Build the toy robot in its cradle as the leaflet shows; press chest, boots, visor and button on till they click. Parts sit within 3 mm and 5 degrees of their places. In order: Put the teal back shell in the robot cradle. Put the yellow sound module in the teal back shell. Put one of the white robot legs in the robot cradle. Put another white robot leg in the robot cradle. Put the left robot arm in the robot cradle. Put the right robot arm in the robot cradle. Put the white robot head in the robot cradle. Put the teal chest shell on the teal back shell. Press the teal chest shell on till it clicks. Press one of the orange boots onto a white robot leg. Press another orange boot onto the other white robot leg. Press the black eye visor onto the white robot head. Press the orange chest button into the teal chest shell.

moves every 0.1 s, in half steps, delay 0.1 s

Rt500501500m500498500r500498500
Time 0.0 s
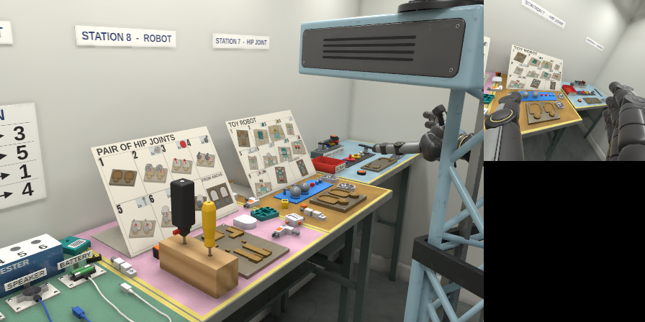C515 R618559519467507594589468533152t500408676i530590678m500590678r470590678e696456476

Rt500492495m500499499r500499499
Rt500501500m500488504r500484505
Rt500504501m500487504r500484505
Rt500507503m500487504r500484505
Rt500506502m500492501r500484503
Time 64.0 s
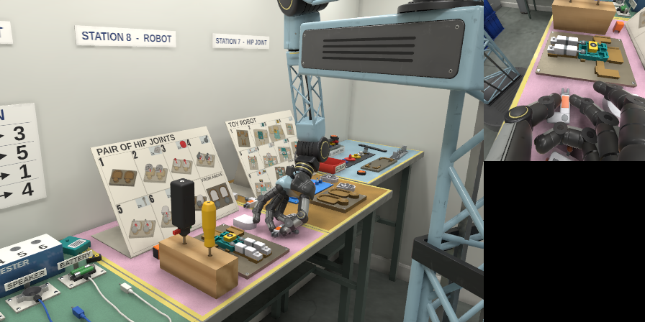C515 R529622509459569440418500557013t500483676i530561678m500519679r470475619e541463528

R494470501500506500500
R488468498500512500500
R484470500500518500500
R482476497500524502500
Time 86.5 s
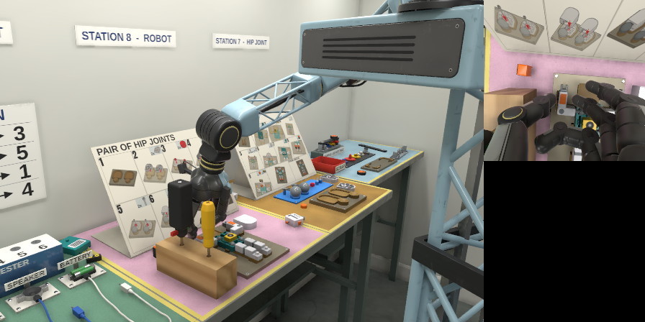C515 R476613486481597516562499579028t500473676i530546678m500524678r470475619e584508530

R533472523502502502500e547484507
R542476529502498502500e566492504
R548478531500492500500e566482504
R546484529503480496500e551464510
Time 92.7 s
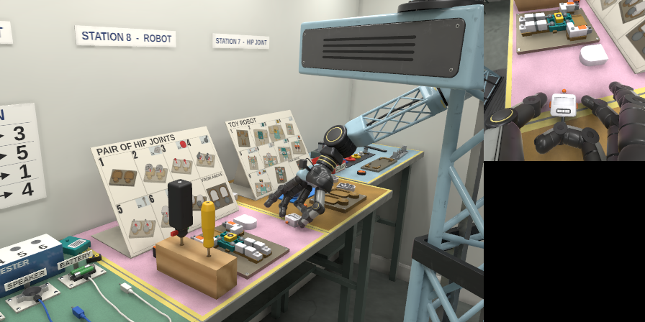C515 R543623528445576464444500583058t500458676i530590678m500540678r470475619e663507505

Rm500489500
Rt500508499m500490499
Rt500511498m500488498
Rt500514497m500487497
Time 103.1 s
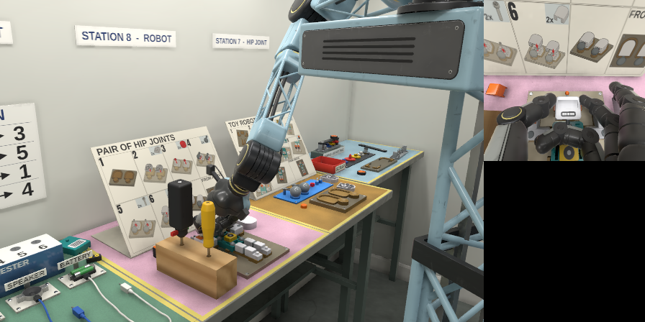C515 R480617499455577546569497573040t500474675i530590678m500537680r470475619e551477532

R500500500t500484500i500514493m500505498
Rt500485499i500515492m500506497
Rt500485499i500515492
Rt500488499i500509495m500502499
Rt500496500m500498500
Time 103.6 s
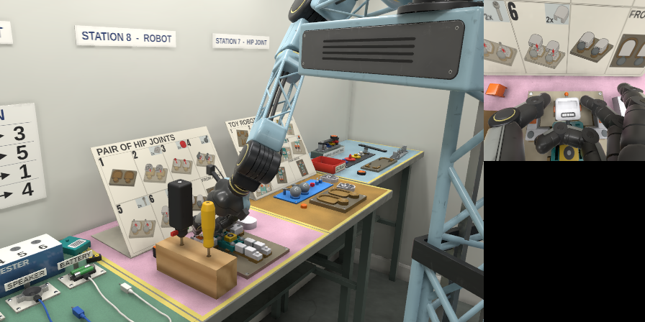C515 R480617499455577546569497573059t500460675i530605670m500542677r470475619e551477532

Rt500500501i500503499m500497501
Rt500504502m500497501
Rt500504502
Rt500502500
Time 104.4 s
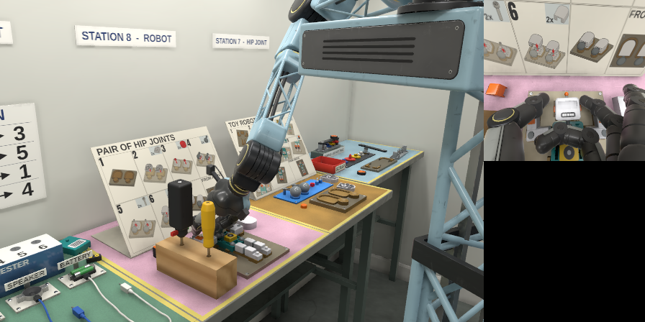C515 R480616499455577546569497573055t500460676i530610669m500539678r470475619e551476532

R504452503
R502440502
R499432504
R497428506
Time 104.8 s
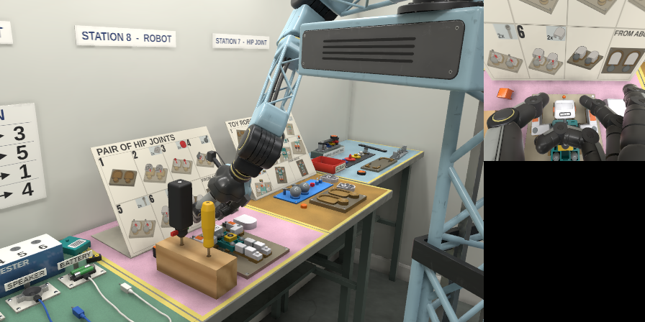C515 R480604500454577545569498573056t500460676i530610669m500539678r470475619e553465533

R493418509
R485408508502500502500
R473402504504500503500
R462402498504498503500
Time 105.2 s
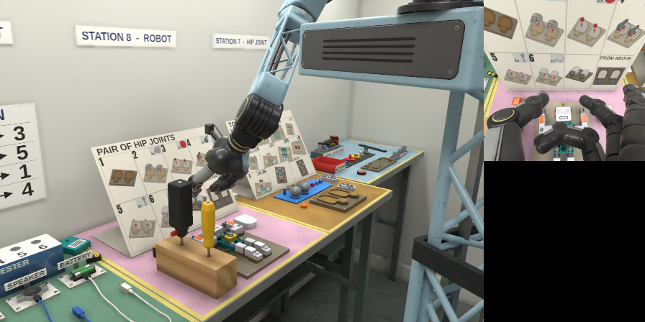C515 R477585501454575546569497573056t500460676i530610669m500539678r470475619e553447531

R449406492502496502500
R438412485500494500500e478416472
R426420479496490497500
R419428474495486495500
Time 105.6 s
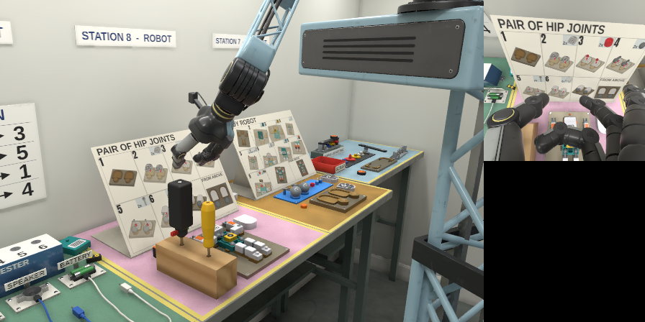C515 R464567498452576544565498576056t500460676i530610669m500539678r470475619e549428525

R413436471493484493500
R410446466492482489500
R406456466488480486500e450430442
R404464464488480484500e443438437
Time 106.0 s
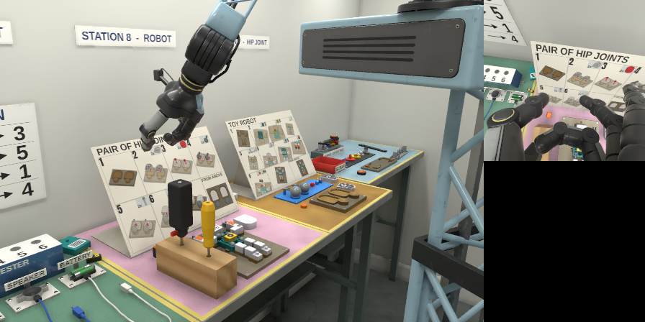C515 R445555492453582533555498584056t500460676i530610669m500539678r470475619e539412514

R412472467488480484500e441446435
R422482468488482484500e441456435
R429488473490484484500e444472443
R431492476490484482500e456502469
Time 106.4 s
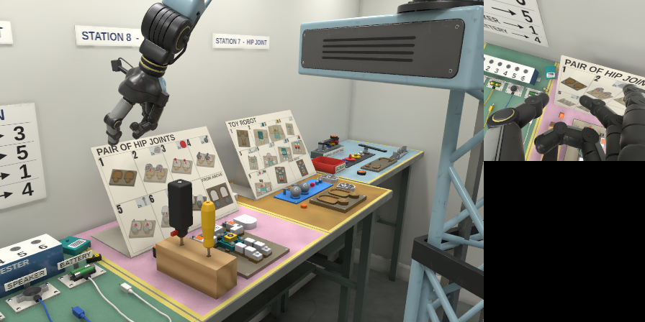C515 R428551485459589521543499590056t500460676i530610669m500539678r470475619e526403501

R434500478490484482500e463526490
R436506478490486482500e462542498
R434510478493486481500e459558504
R429516473491484478500
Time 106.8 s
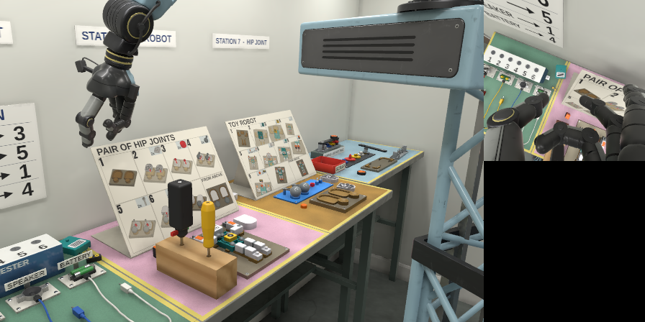C515 R413552480470595511533500594056t500460676i530610669m500539678r470475619e517411500

R427528475492482474500
R425542477492482473500
R427556477494482473500
R436572482496484475500
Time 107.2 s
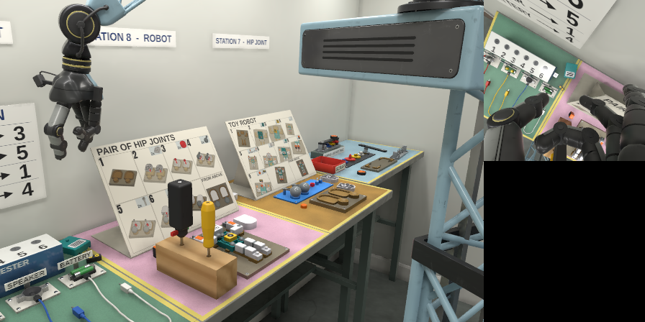C515 R398560475489599501521501598056t500460676i530610669m500539678r470475619e503434499

R447584490495488479500
R462596500496492483500
R476604509500496488500
R492608515501498492500
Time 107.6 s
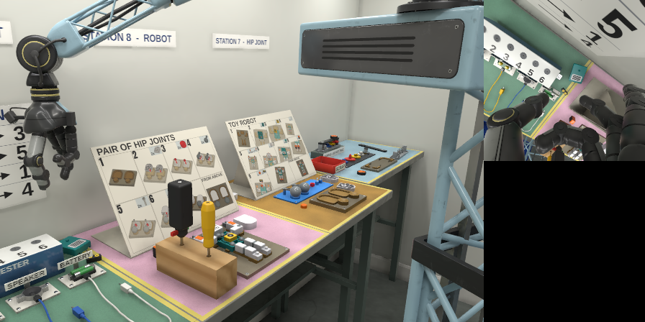C515 R389580474503600497514503599056t500460676i530610669m500539678r470475619e490460489

R503604521
R511596524502500500500
R516584527
R519572523502500500500
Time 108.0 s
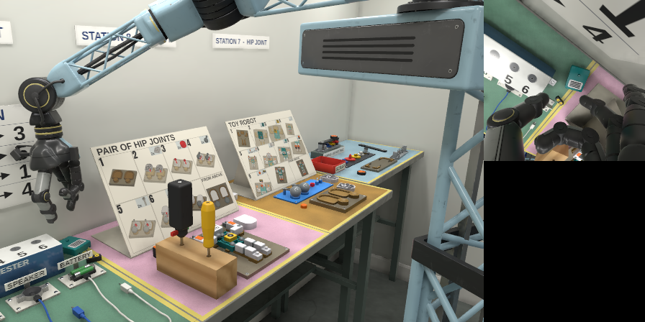C515 R391601478506600497514503599056t500460676i530610669m500539678r470475619e488476486

R517560521e501532496
R514550516e501526496
R509538509
R505528505
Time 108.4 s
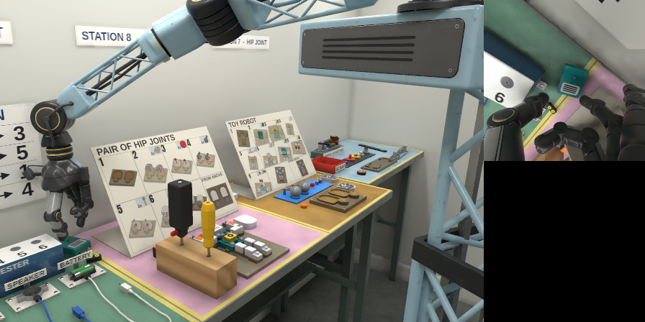C515 R394612482506600497514502599056t500460676i530610669m500539678r470475619e488483486

R502518502
R500508500
hold
hold
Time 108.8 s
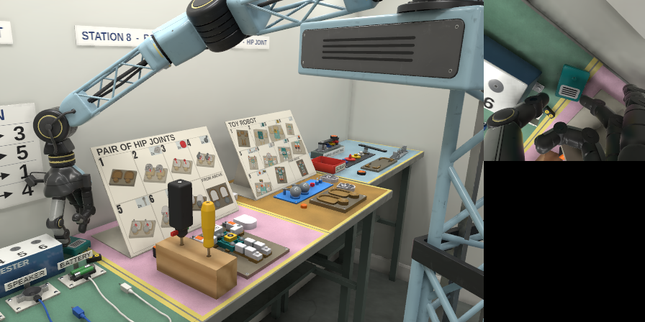C515 R394615482506600497514502599056t500460676i530610669m500539678r470475619e488485485

Rt500496500m500504500
Rt500494500m500510500
hold
hold
hold
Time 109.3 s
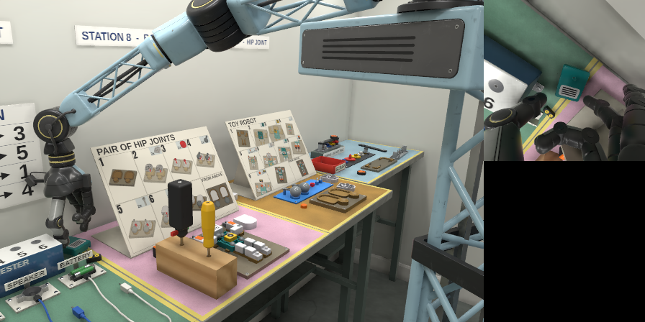C515 R394615482506600497514502599070t500454676i530610669m500548678r470475619e488485485

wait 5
R502502502
R503506505
R505508507
R505508509
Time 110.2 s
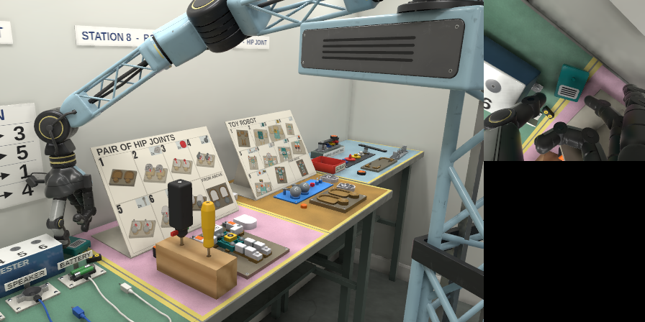C515 R394616483506600497514502599071t500454676i530610669m500548678r470475619e488486485

R503508507
R501510504
R502510502
R503510505
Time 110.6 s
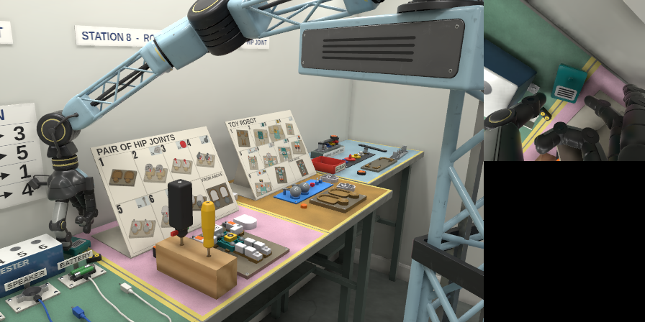C515 R395618484506600497514502599071t500454676i530610669m500548678r470475619e489488485

R501510504
R502510502
R500510500
R500512500
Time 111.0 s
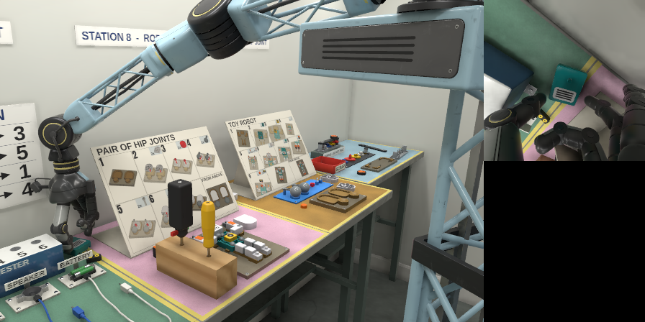C515 R395620484506600497514502599071t500454676i530610669m500548678r470475619e489489484

R500512498
R502512498
R500508500
hold
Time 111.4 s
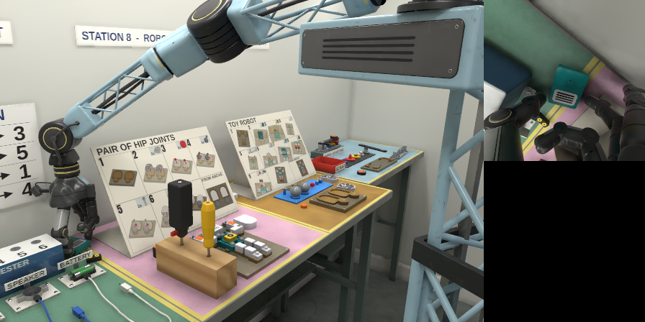C515 R395622484506600497514502599071t500454676i530610669m500548678r470475619e489492483

hold
hold
Rt500507500m500488500
hold
hold
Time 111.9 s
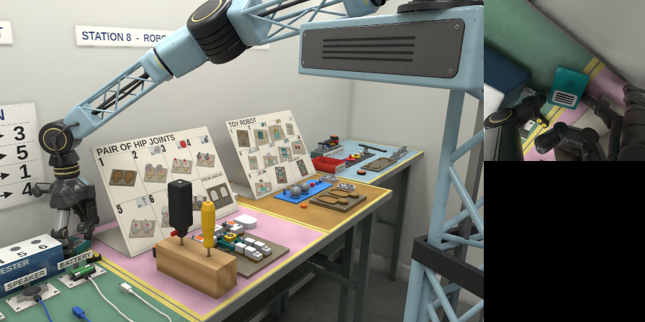C515 R395622484506600497514502599059t500458676i530610669m500540678r470475619e488492483

hold
Rt500505500m500494500
Rt500507500m500492499
Rt500509499m500490498
Rt500510499m500488498
Rt500511498m500486497
Rt500511497m500485497
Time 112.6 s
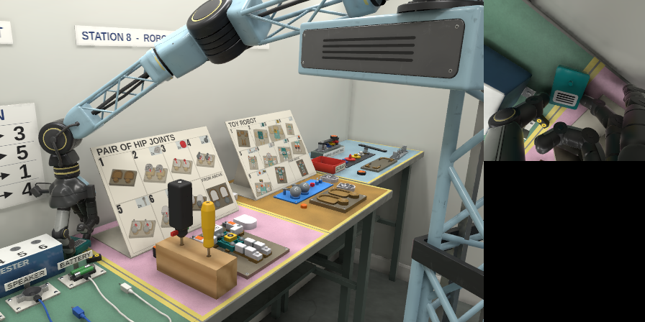C515 R395622484506600497514502599055t500461676i530610669m500539679r470475619e488492483

hold
hold
R500486500
R498472498
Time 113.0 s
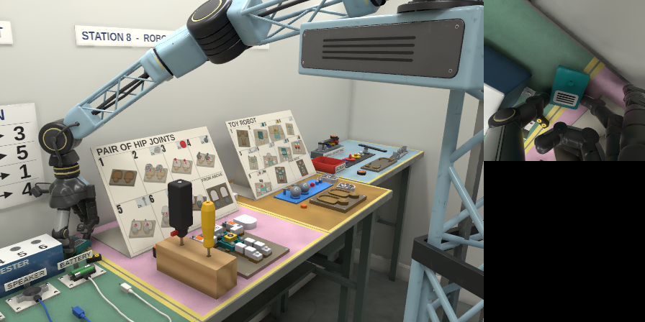C515 R395622484506600497514502599054t500461676i530610669m500539679r470475619e489491484

R495454493
R492444485
R487434482
R487436478
